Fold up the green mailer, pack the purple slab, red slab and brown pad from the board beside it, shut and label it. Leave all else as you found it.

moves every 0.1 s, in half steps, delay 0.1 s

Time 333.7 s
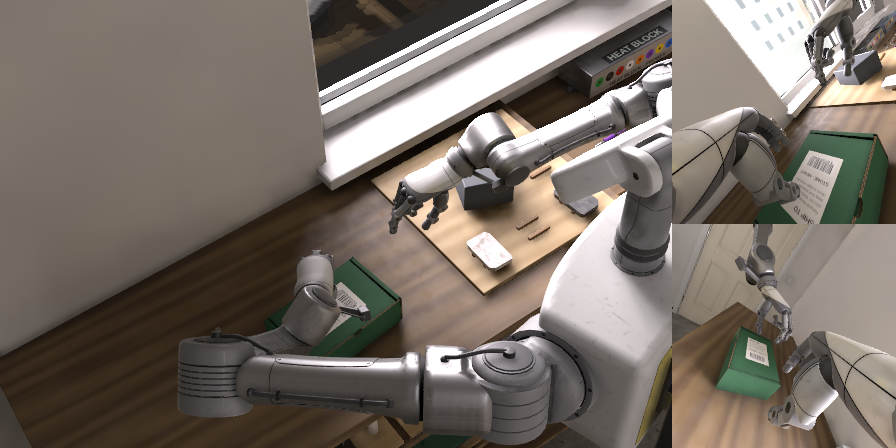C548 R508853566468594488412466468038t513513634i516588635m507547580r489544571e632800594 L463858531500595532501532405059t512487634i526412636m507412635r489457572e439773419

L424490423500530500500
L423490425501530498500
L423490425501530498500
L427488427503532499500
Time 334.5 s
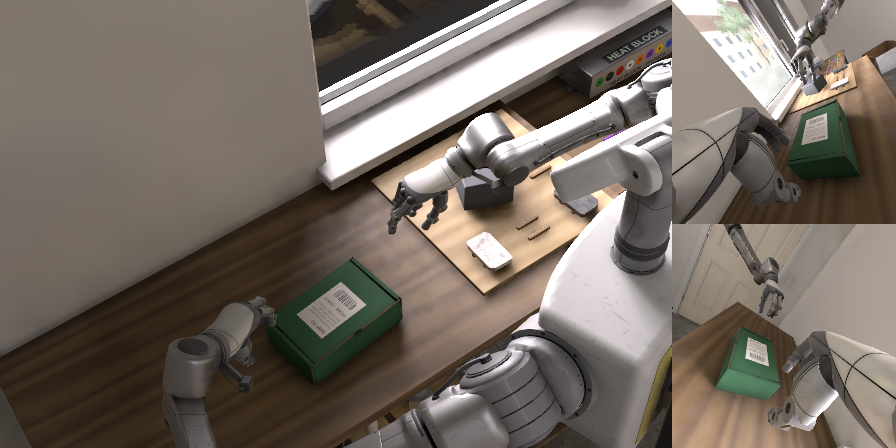C548 R508853566468594488412466467038t512513634i516589635m507547580r489544571e631800594 L433854501515594530460534415060t512487634i526411636m507411635r489457572e447794391

L479494476
hold
hold
hold
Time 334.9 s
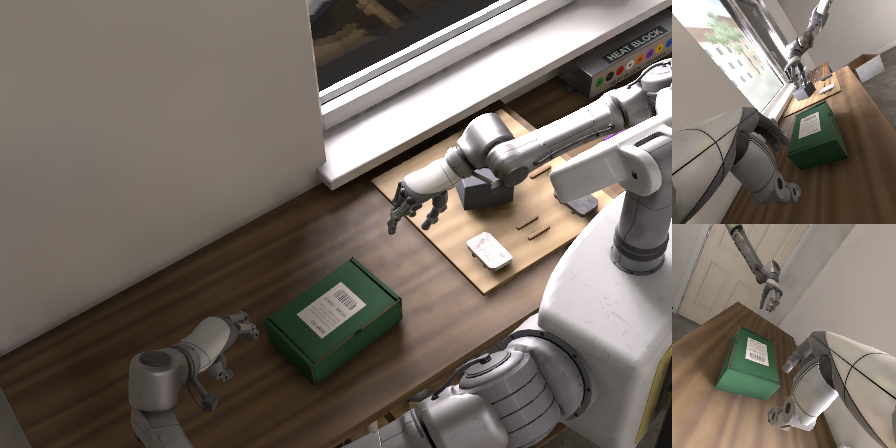C548 R508853566468594488412466467038t512513634i516589635m507547580r489544571e631800594 L428853497517594530455534418060t512487634i526411636m507411635r489457572e447794392

hold
L500500500
hold
L501500498
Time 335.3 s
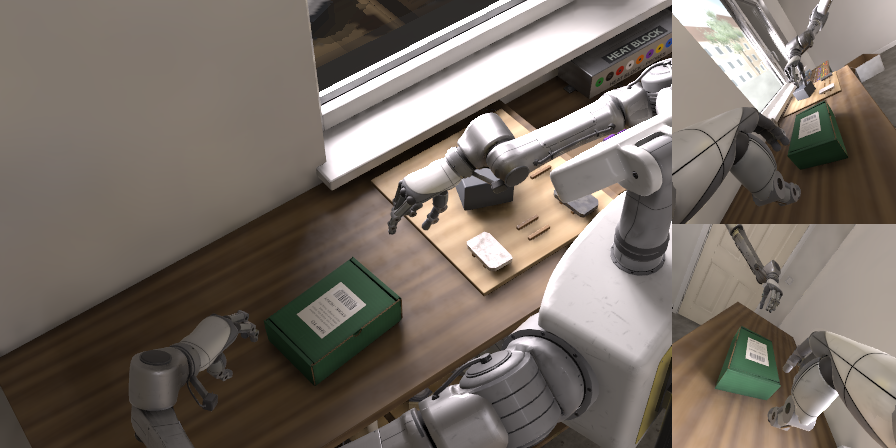C548 R508853566468594488412466467038t512513634i516589635m507547580r489544571e631800594 L428853497517594529455534418060t512487634i526411636m507411635r489457572e447794392

hold
hold
hold
hold
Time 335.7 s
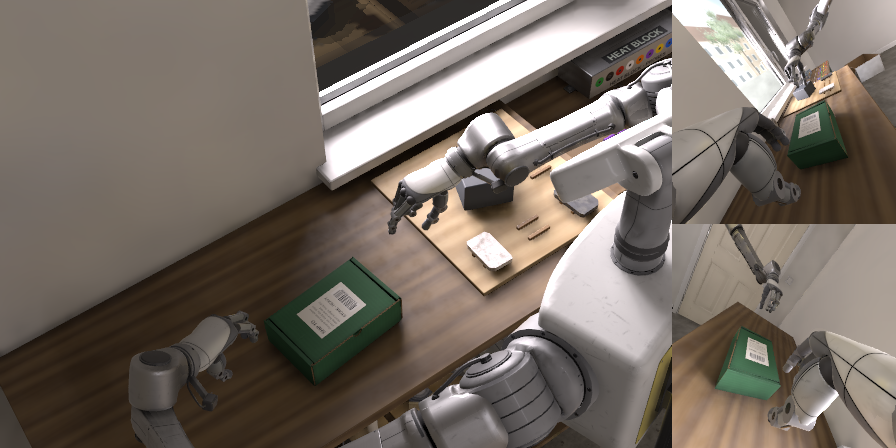C548 R508853566468594488412466467038t512513634i516589635m507547580r489544571e631800594 L428853497517594529455534418060t512487634i526411636m507411635r489457572e447794392

hold
hold
hold
hold
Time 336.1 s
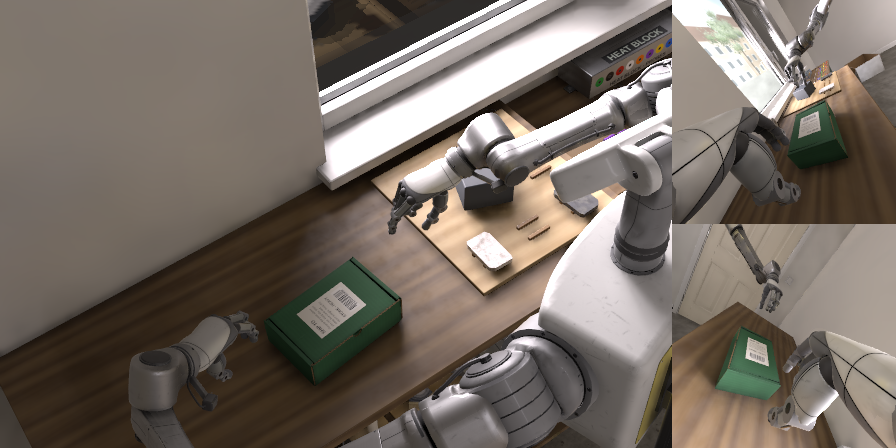C548 R508853566468594488412466467038t512513634i516589635m507547580r489544571e631800594 L428853497517594529455534418060t512487634i526411636m507411635r489457572e447794392

done
